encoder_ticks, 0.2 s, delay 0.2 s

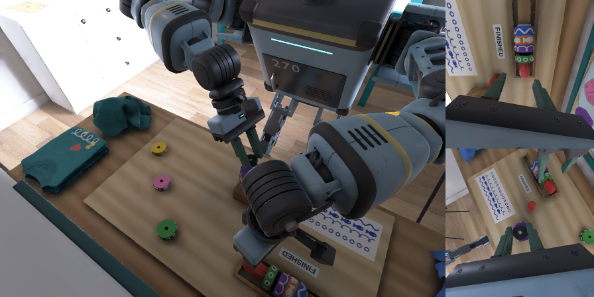R joints 143 21 -107 102 -70 49 0, 501 39 981, 12 48 -87, 97 -25 0, 29. L joints 135 15 -114 58 113 -82 113, 647 148 924, -1 0 -100, 96 -26 -1, 56. Torso joints 363. Base. Camera 818 192 1416, -53 -39 -75, -55 84 -4
3678,2292,836,3204,1255,2607,2044,29,3582,2224,756,2709,3335,1113,3329,56,363,0,0,2048

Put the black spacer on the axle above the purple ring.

3672,2291,830,3207,1245,2599,2048,0,3582,2224,756,2708,3335,1113,3329,56,363,0,0,2048
